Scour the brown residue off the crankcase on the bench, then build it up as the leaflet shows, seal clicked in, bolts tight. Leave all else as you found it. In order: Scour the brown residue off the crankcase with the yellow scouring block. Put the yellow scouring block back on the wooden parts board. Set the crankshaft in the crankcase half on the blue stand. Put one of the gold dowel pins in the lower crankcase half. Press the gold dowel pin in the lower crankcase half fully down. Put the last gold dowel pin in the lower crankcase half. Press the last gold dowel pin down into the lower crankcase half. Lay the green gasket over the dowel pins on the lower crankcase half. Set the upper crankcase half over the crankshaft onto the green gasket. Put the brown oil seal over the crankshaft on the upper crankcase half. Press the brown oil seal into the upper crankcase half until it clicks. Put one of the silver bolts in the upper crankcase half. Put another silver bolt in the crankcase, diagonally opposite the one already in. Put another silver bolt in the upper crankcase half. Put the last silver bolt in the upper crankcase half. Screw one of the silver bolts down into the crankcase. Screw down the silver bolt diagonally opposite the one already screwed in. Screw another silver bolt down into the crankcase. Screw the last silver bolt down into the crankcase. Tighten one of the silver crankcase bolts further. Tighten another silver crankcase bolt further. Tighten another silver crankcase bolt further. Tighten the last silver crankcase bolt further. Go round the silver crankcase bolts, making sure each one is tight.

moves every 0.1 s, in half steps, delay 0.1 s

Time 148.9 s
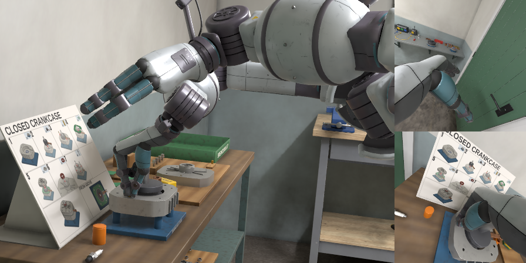C510 R463602623495600501410495543000t518551653i526563655m509554587e508536724 L464535509421561513514497599119t521514652i530370654m506370654e599505461

Rt504513496i502487495
R495504503t504513496i502487495m500501499
Rt505515495i502487495
Rt505517494m500500499
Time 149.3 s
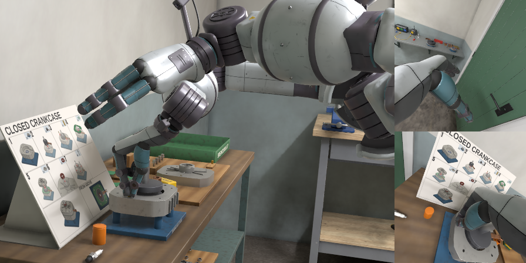C510 R463602623495600500410496543000t518551653i527561654m509554586e508536725 L462535510422561513514497599119t521514652i530370654m506370654e599505461

Rt505518494i502485494m500500499
Rt505519494i502485494
R498496508t505519493i501484493m500500499
R498482513t505520493m500500499
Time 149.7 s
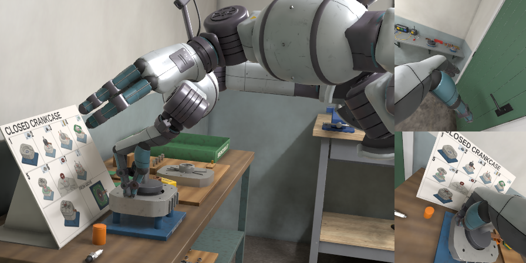C510 R463602623495600501410495542000t519552653i532557653m509555585e508536724 L463535510422561513514497599119t521514652i530370654m506370654e599505461

R498468517t504517494i496489495e506476510
R501458518502500499500t505505497i496500499m500500504e507468517
R503462514t506493500i496513502m500500507
R506472510502500499500t508490501i498518502m500500507
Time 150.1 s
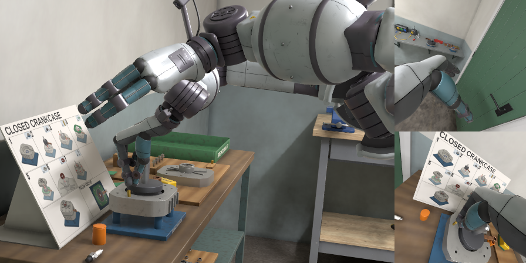C510 R463596627495600501410495542000t514550652i526560654m509554587e509532727 L463535510422561513514497599119t521514652i530370654m506370654e599505461

R503482505502500499500t507491501i498515501m500500505
hold
hold
Rt500499500
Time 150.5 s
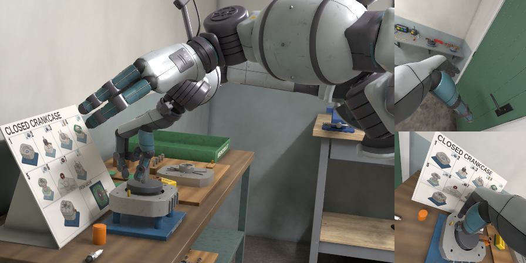C510 R464593627496600502410495542004t522541653i524575654m509554593e510530728 L463535510422561513514497599119t521514652i530370654m506370654e599505461

hold
R499504498t499497500i499503500
R496516493t500497500
R494528490
R495532491t500499500
R497528495
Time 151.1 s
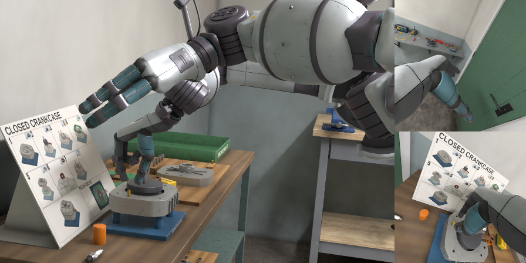C510 R463596626496600502410496542008t521538653i523578654m509554593e509532727 L463535510422561513514497599119t521514652i530370654m506370654e599505461

R499524498e498508492
R502520499
R500512500
hold
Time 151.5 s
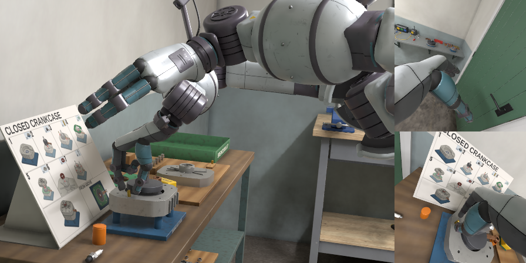C510 R463601626496600502410495542008t521538653i523578654m509554593e509534726 L463535510422561513514497599119t521514652i530370654m506370654e599504461

hold
hold
hold
R502502499
R500506500
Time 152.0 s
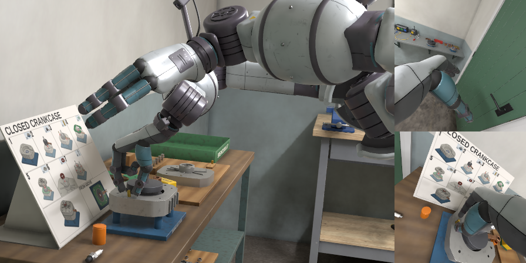C510 R463601626496600502410495542008t521538653i523578654m509554593e509535726 L463535510422561513514497599119t521514652i530370654m506370654e599505461

R500508500
R500508500
R500500500
hold
hold
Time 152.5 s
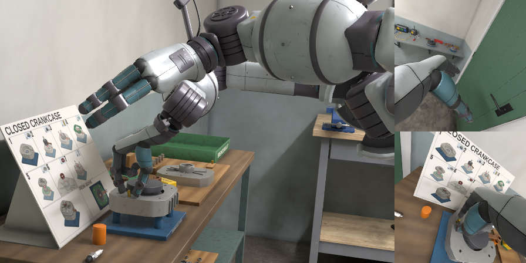C510 R463602626496600502410496542008t521538653i523578654m509554593e509536726 L463535510422561513514497599119t521514652i530370654m506370654e599505461

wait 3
R501500497t500501500i500501500
Rt500504500i500497500
Rt500505500
Rt500505500
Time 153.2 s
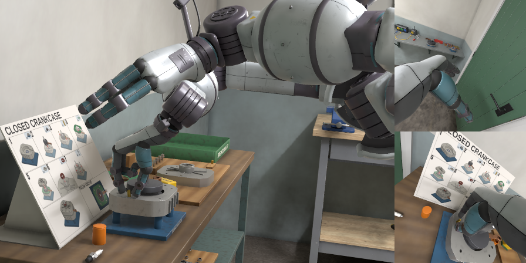C510 R463602625496600502410495542007t521539653i523578654m509554593e509536725 L463535510422561513514497599119t521514652i530370654m506370654e599505461

Rt500504500i500496500
Rt500504500
Rt500504500i500496500
Rt500504500i500496500
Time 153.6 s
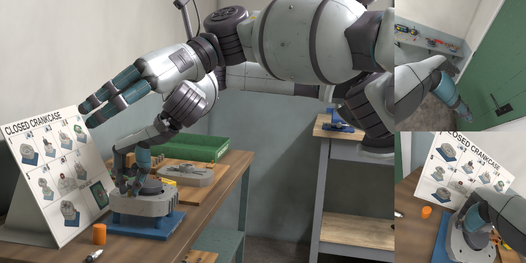C510 R463602625496600502410495542000t521545653i524573655m509554593e509536725 L463535510422561513514497599119t521514652i530370654m506370654e599505461

Rt500499500i501496500
Rt500503499i500498499m500500499
R500500500t501508497i501493497m500500497
Rt502514495i502489495m500499496
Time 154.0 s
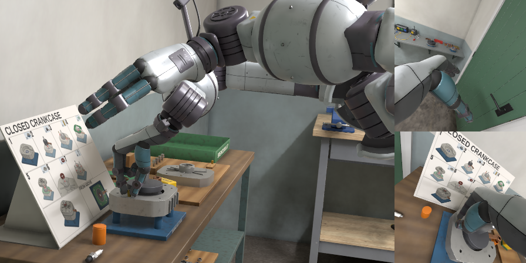C510 R463602625496600502410495542000t521546653i524571655m509554593e509536725 L463535510422561513514497599119t521514652i530370654m506370654e599505461

Rt501514495i502488496m500499496
Rm500500496
Rm500500496
Rm500500496
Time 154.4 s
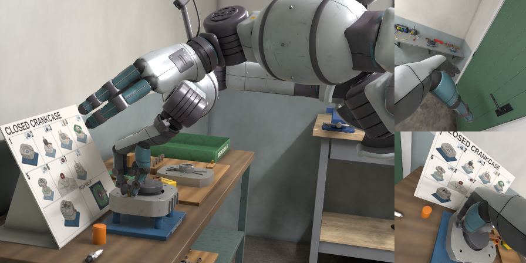C510 R463602625496600502410496542000t521548653i524570654m509554588e509536725 L463535510422561513514497599119t521514652i530370654m506370654e599505461

Rm500500496
hold
Rt502513496m500500496
hold
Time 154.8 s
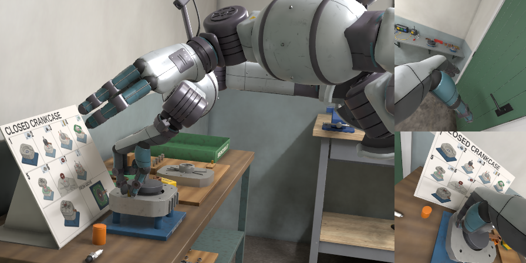C510 R463602625496600502410496542000t521547653i524570654m509554583e509536725 L463535510422561513514497599119t521514652i530370654m506370654e599505461

hold
Rm500501498
R498498501
hold
hold
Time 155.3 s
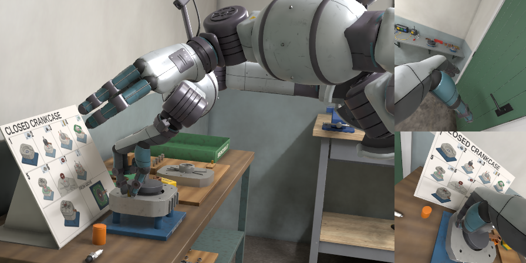C510 R463602625496600502410496542000t521547653i525570654m509555580e509536725 L463535510422561513514497599119t521514652i530370654m506370654e599505461

hold
R500498500
R502498499
hold
R503498496
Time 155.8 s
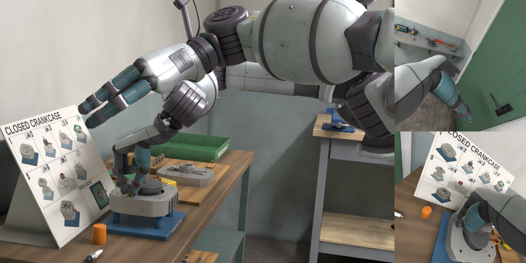C510 R463602625496600502410496542000t521547653i525570654m509555579e509536725 L463535510422561513514497599119t521514652i530370654m506370654e599505461

hold
hold
R502498499
hold
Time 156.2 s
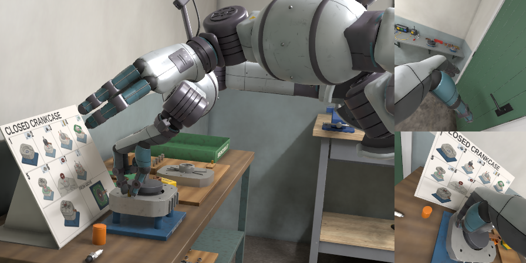C510 R463602625496600502410495542000t521548653i524570654m509555579e508536725 L463535510422561513514497599119t521514652i530370654m506370654e599505461

Rt502510497i501491497m500501499
Rt502506498i501495498
Rt502505499i501497499
hold
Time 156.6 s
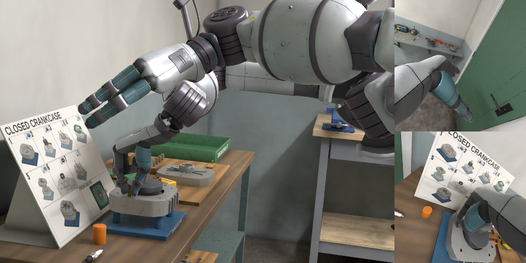C510 R463602625496600502410495542000t522547653i524571654m509556579e508536725 L463535510422561513514497599119t521514652i530370654m506370654e599505461

Rt501504499i500497499m500500501
Rt500501500i500499500m500500501
Rt500499500i500499500m500499500
Ri500500499m500500499
Rt500499499i500500499
Rt500499500i500501500
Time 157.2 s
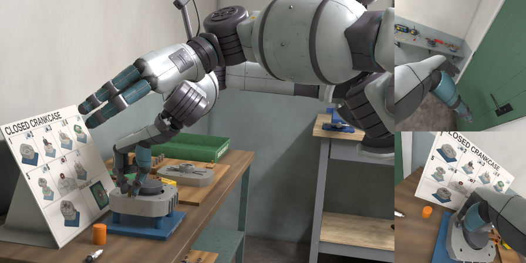C510 R463602625496600502410495542000t522546653i524572655m509555579e508536725 L463535510422561513514497599119t521514652i530370654m506370654e599505461

Rt500497499i499503500
Rt500497500
Rt500496500m500500502
Ri500501501m500496505
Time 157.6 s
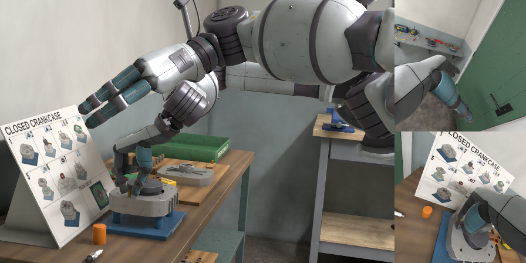C510 R463602625496600502410495542002t521543653i524575654m509556578e508536725 L463535510422561513514497599119t521514652i530370654m506370654e599505461

Rm500500507
Rm500498507
Rm499501508
Rm499500506
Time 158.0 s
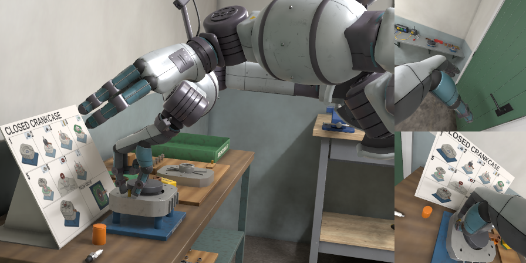C510 R463602625496600502410495542003t521541653i524576655m509554586e508536725 L463535510422561513514497599119t521514652i530370654m506370654e599505461

Rm500501505
hold
R500496500i500501500m500500502
R500490500
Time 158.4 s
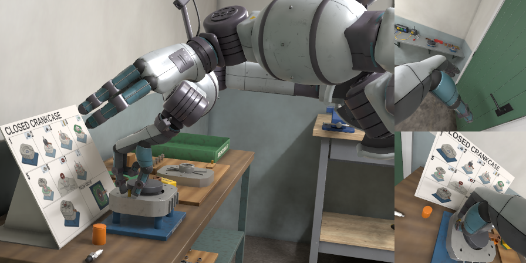C510 R463602625496600502410495542003t521541653i524575655m509554592e508536725 L463535510422561513514497599119t521514652i530370654m506370654e599505461

R500484500
R500482500
R501478502
R503472505
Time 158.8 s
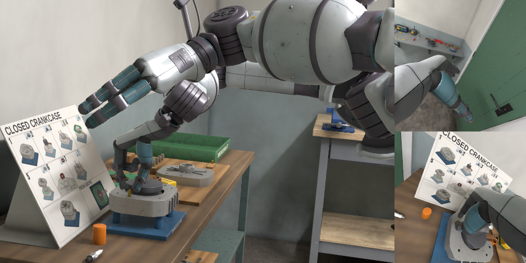C510 R463599625496600502410495542004t521541653i524576655m508554593e508534725 L463535510422561513514497599119t521514652i530370654m506370654e599505461

R505468509
R505468509e505474509
R506476506e503480505
hold
